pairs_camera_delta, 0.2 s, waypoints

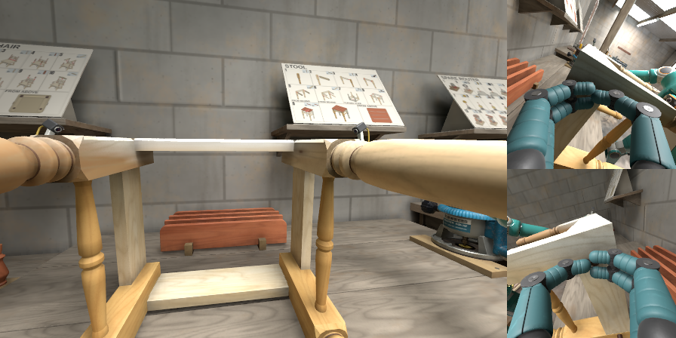R 140 -26 421, -99 2 -12, -12 10 99, 0, tips 0 -9 128, 12 5 130, -12 5 129. L -284 -22 363, 99 -1 14, 12 -35 -93, 0, tips 0 8 129, 12 -4 128, -12 -4 130. Base. Head -9 4. Camera 1000, 0 -100 -7

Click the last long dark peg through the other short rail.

R: position x=-10 y=+1 z=-2 rotation rx=+0.1 ry=+0.3 rz=-0.3 thumb thumb_x=+0 thumb_y=+1 thumb_z=-1 index index_x=+0 index_y=-2 index_z=-1 middle middle_x=+0 middle_y=-1 middle_z=-1 | L: position x=+9 y=+0 z=+2 rotation rx=-0.1 ry=+0.3 rz=+1.0 thumb thumb_x=+0 thumb_y=-1 thumb_z=-1 index index_x=+0 index_y=+0 index_z=+1 middle middle_x=+0 middle_y=+1 middle_z=-1 | base forward=+1 left=-1 turn_left=+0.0 | head pan=+0.3 tilt=+0.3
